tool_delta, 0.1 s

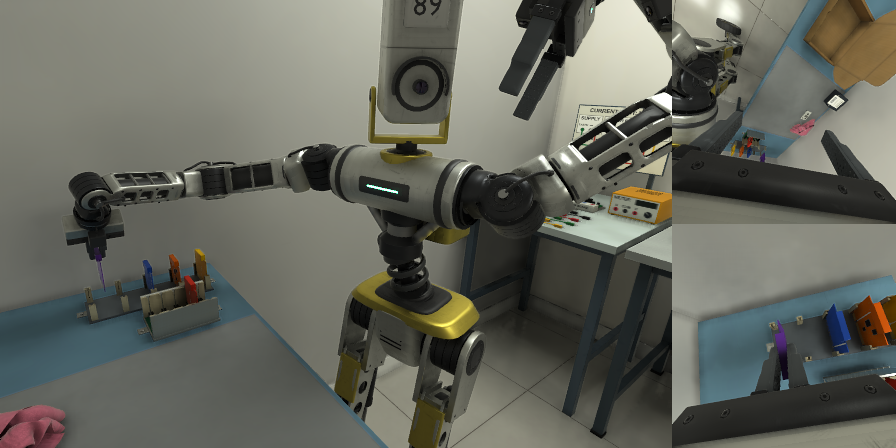R -563 390 879, -33 84 43, 81 2 59, 11. L 215 14 494, -38 92 -7, -51 -27 -82, 110. Base. Camera 561, 0 33 94, 100 -1 0

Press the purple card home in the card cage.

R471531480499499500489 L500500500 B500500500
